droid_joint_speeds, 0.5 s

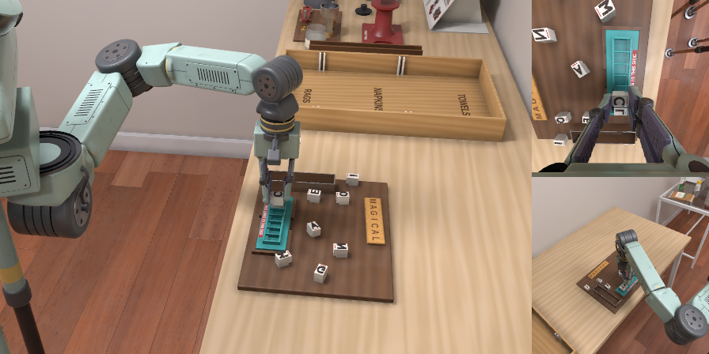R joints -67 102 74 115 72 99 61, 643 56 83, 1 0 -100, -93 37 -1, 25. Torso joints 618. Base. Camera 332 -954 852, 22 79 -57, 96 -27 0

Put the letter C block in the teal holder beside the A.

[-0.01, 0.00, 0.01, 0.02, 0.00, -0.02, 0.02, 0.85, -0.001, 0.000, 0.000, 0.000]
